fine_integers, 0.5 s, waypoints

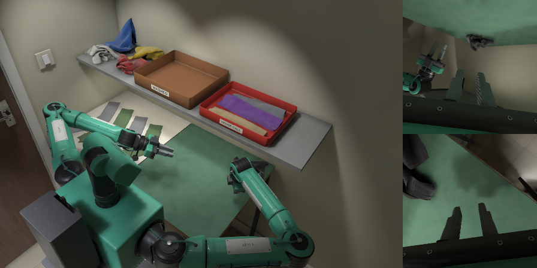R 564 -205 857, 22 16 -96, -69 -67 -27, 29. L 479 111 956, 56 -72 -41, 79 62 0, 22. Base. Camera -263 -590 1960, 61 44 -66, 60 -80 3
56398,-20466,85695,-26631,11389,-2090,2886,47950,11094,95624,8923,18342,-5789,2238,0,0,0

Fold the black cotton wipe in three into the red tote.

71133,-18997,82698,-30923,6663,-5442,2886,47941,11134,95612,8931,18334,-5789,2238,-6,-2,0
